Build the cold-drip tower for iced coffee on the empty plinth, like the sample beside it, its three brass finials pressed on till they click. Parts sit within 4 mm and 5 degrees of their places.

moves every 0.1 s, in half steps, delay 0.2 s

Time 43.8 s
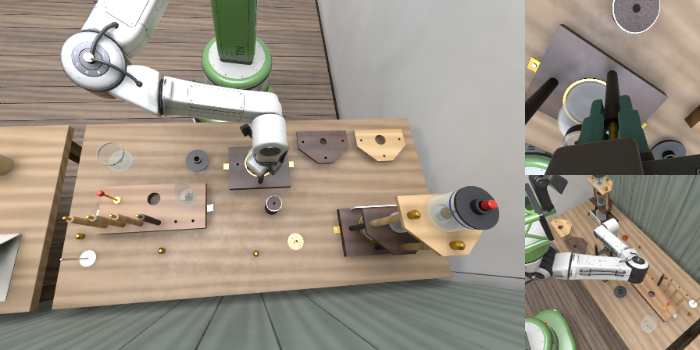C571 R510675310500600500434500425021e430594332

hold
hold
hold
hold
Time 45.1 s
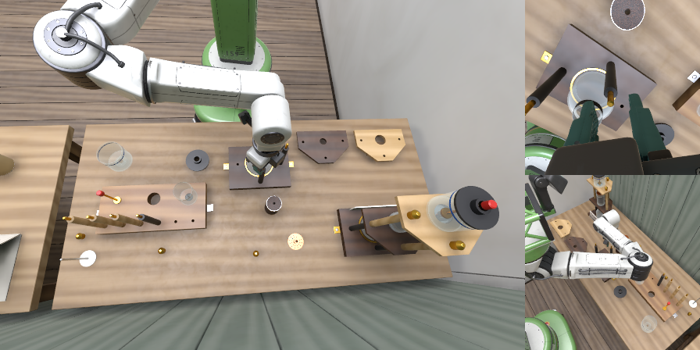C571 R508658309500600499434500425036e426583331

R401478454e441466541
R400486455
R400492455
R400490455
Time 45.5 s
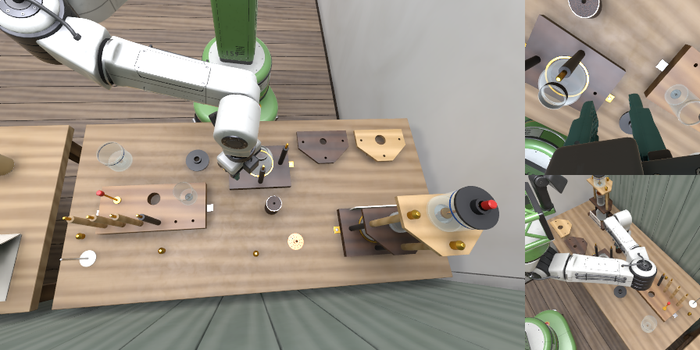C571 R491651301500600500434500425036e415576338

R400496455e467486533
R400500455
R399502454
R400504455
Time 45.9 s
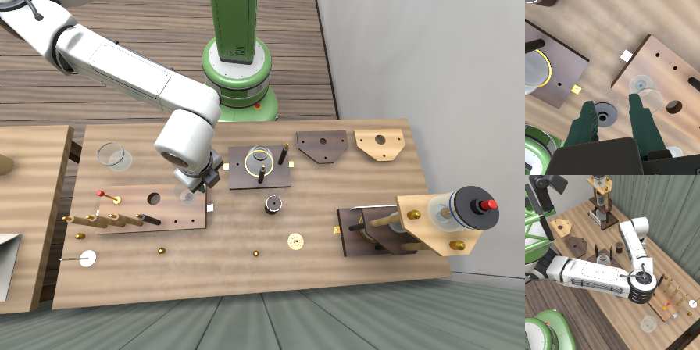C571 R470649292501600500434500425036e405574347

R401506454e486496516
R400508455
R402512456
R406516458
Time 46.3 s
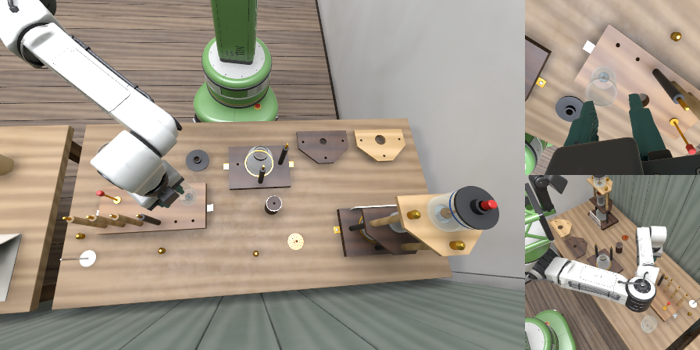C571 R449650283501600500434500425036e401573352

R427522468
R451524479
R477516491e504502495
R493504497e502496496
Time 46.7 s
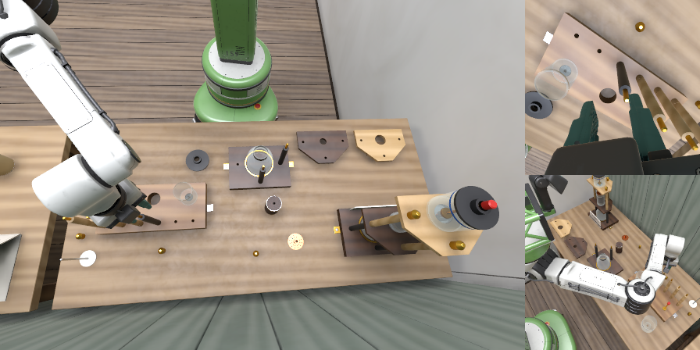C571 R430654274501600500434501425036e400576353

hold
hold
hold
R500500500
